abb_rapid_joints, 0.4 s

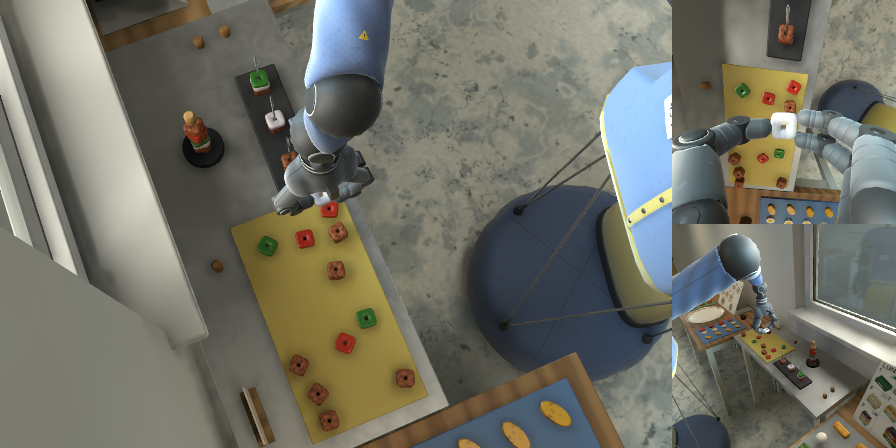R joints 119 25 -115 114 -69 19 -20, 680 -59 183, 0 0 -100, -96 -29 0, 28, tips 0 -26 158, 15 24 160, -15 24 160. Torso joints 623. Base. Camera 717 325 1342, -4 -28 -96, -99 15 0
MoveAbsJ [119.3,25.5,-114.6,114.2,-69.0,18.9,-20.2], vmax, fine, tool0;
g_MoveTo 27.6;
Set_thumb [0.0,-25.9,158.1];
Set_index [15.2,24.3,160.0];
Set_middle [-15.2,24.1,159.6];
Set_torso [622.9];
Set_base [0.0,0.0,0.0];

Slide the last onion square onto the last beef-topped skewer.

MoveAbsJ [121.9,32.5,-117.9,112.4,-71.4,20.1,-26.6], vmax, fine, tool0;
g_MoveTo 12.8;
Set_thumb [0.0,-23.1,157.0];
Set_index [15.2,21.7,159.0];
Set_middle [-15.2,22.4,158.8];
Set_base [-0.2,0.1,0.0];
